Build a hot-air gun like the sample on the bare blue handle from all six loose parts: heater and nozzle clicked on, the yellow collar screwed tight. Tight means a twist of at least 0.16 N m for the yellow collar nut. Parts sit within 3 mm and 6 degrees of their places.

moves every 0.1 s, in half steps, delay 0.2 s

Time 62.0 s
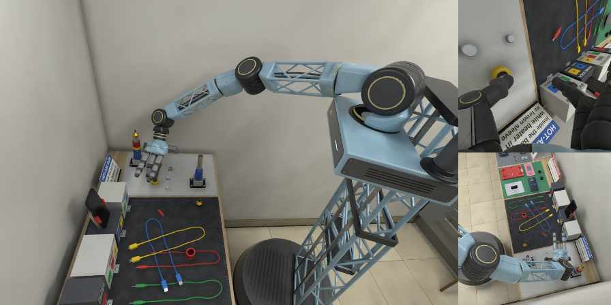C539 R447723459494577437492437423071t500449676i530625657m500543678r470625657e542597499

Rt500503500
Rt500503500
hold
hold
R500502506506500500500
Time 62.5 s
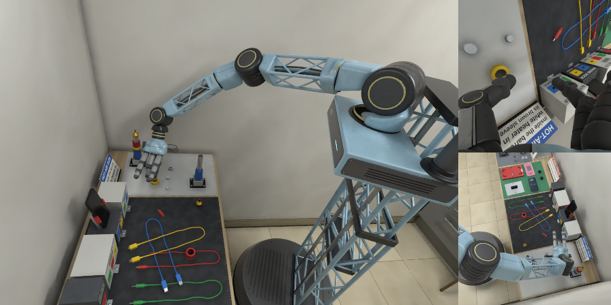C539 R447722458495581441492441419067t500453676i530625657m500543678r470625657e541593500

R502502516513500499500
R501500521523500498500
R503502520531500497500
R501502515537500497500
R502504510539500496500
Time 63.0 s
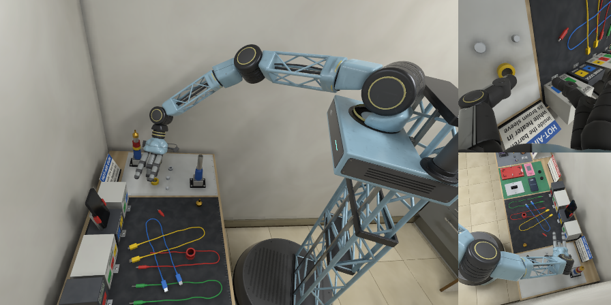C539 R447722462496587451492451413066t500454676i530625657m500543678r470625657e537585498

R501506508540498498500
R501508508539498496500
R500508506537500497500
R498508507533500496500
R502514510526500496500
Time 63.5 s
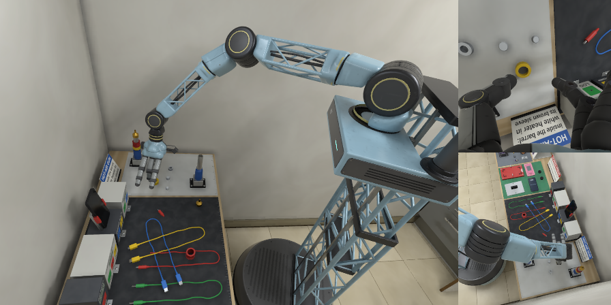C539 R448724466499598482491482402066t500454676i530625657m500543678r470625657e524568483

R502518512521500499500
R502514510
hold
R501500502502500499500
hold
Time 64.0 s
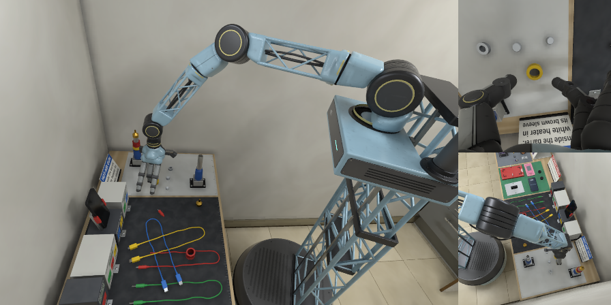C539 R448728468500600500490500400066t500454676i530625657m500543678r470625657e519567472

hold
R500510500t500504500m500496500
R500522500t500505500m500495500
R502532499t500505500m500495500
R499532498t500505500m500495500
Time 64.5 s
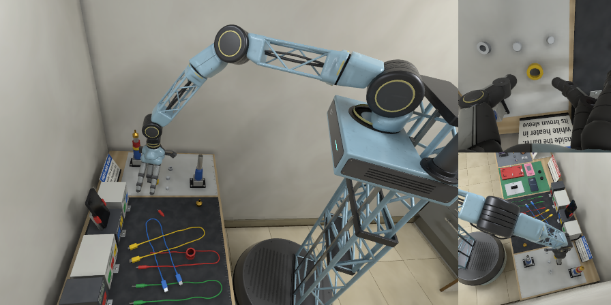C539 R448729468500600500490500400063t500456676i530625657m500542678r470625657e518569471

R500528500t500505500m500495500
R502524499t500505500m500495500
R500518500t500505500m500495500
R502514499t500505500m500495500
R500508500t500505500m500495500
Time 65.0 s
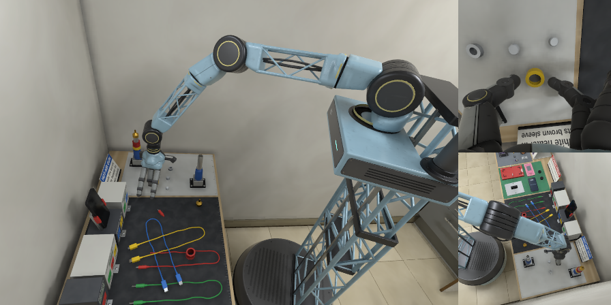C539 R448736468500600500490500400048t500462676i530625657m500534678r470625657e518576470

Rt500505500m500495500
Rt500505500m500495500
R500500500t500505500m500495500
Rt500503499i500499501m500495499r500499501
Rt500508498i500494505m500487496r500494505
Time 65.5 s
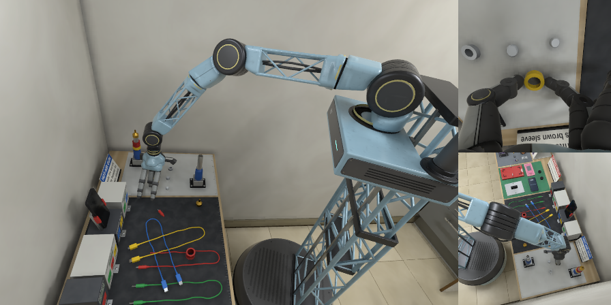C539 R448738468500600500490500400036t500469676i530625657m500528678r470625657e518577470

Rt500512496i500493506m500480493r500493506
R504488500t500513496i500492506m500480493r500492506
R511470500t500514496i500492506m500479493r500492506
R529446504500498500500i500492506r500492506
R552428506500494500500i500492505r500492505
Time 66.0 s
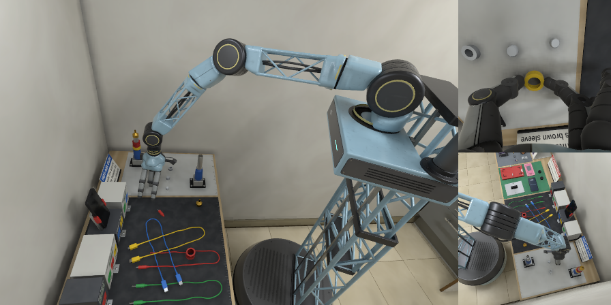C539 R449735468500600500490500400033t500470676i530615664m500526678r470615664e518573471

R567414509500492500500i500492505r500492505
R574410510499492498500i500492505r500492505
R578412509499492498500i500492505r500492505
R580414508499490498500i500492504r500492504
R583414509499490498500
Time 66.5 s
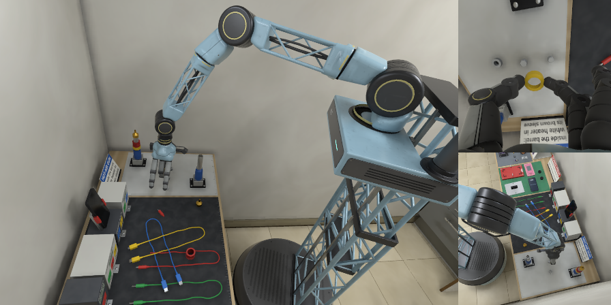C539 R463717470499600501496501400033t500470676i530604672m500526678r470604672e522544475

R583416509499490498500i500496502r500495502
R585420511499490496500i500496502r500496502
R588426512499490496500
R583438511499492498500
R576454510
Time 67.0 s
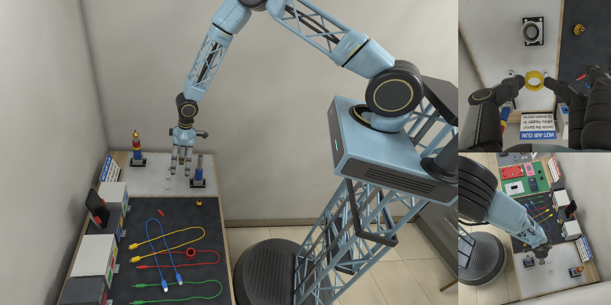C539 R485695473499600500505500400033t500470676i530596676m500526678r470595676e531517478

R560476507499498498500
R545498506
R527508503
R509506501
R502502499501498497500
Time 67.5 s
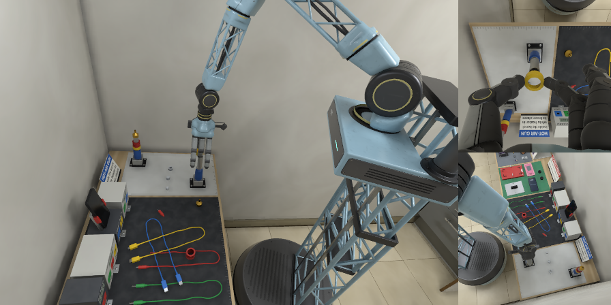C539 R501688475499600500508500400033t500470676i530595677m500526678r470594677e535508478

hold
hold
R498504501
R498508501
R500510500
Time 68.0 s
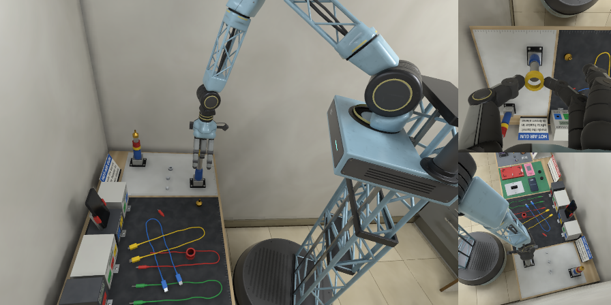C539 R501688475500600500509500400033t500470676i530595677m500526678r470594677e535509478

R500512500
R500512500
R500512500
R500516500
R500526500
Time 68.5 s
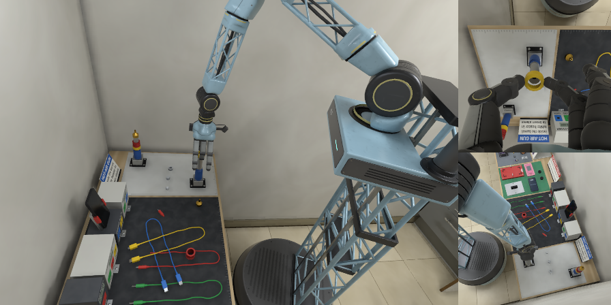C539 R501691475500600500508500400033t500470676i530595677m500526678r470594677e534511477

R499538498
R501546497
R500548500
R503548501
R502544499
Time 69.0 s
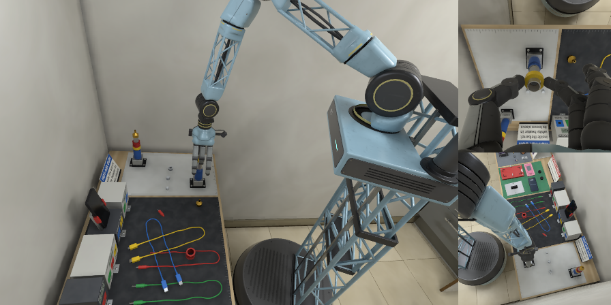C539 R501700475501600500509500400033t500470676i530595677m500526678r470594677e529520476

R499540498
R500532500
R502524499501504502500
R500510500499522503500
R499502498498546501500
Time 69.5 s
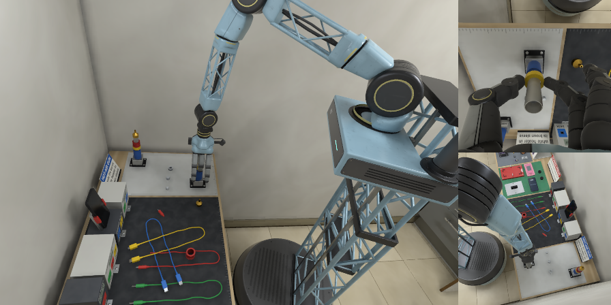C539 R501710475501600500508500400033t500470676i530595677m500526678r470594677e525528475

R499502498500576500500
R499502498500600500500
R499502498500612500500
R499502498500614500500
R498502501500612500500
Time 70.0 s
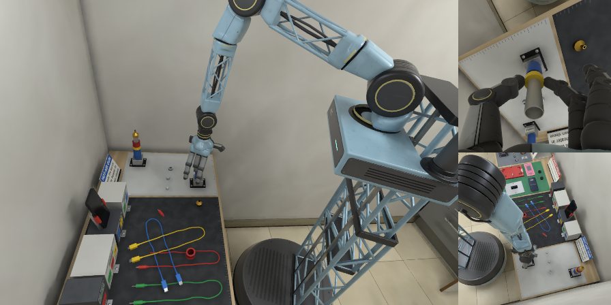C539 R501711474500600500450500413032t500470676i530595677m500526678r470594677e523528471

R498502501497612499500
R500502500498614501500
R500502500500614500500
R500502500500614500500
R500502500499614498500
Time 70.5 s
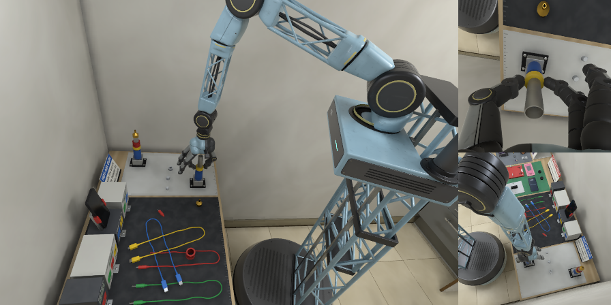C539 R501711474500600500400500496032t500470676i530595677m500526678r470594677e521528466

R501502502498612501500
R501502502498612501500
R503502501500614500500
R503502501499614498500
R503502501500612500500
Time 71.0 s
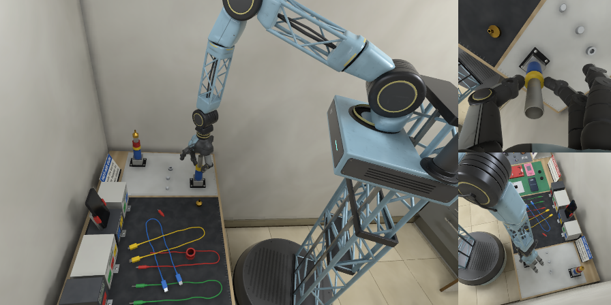C539 R500711475500600500444500583032t500470676i530595677m500526678r470594677e519529461

R503502501500612500500
R503502501500612500500
R504504500500612500500
R504502500498612501500
R504502500498612501500e483510442
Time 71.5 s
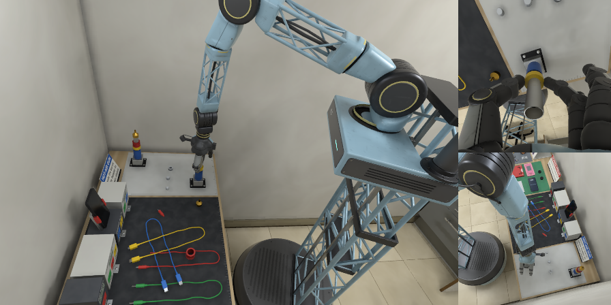C539 R500711475500600500541500591032t500470676i530595677m500526678r470594677e516530453

R504502499499608498500e480518437
R503502497499602498500e484514440
R503504497500598500500
R504504499500596500500
R503502497500594500500
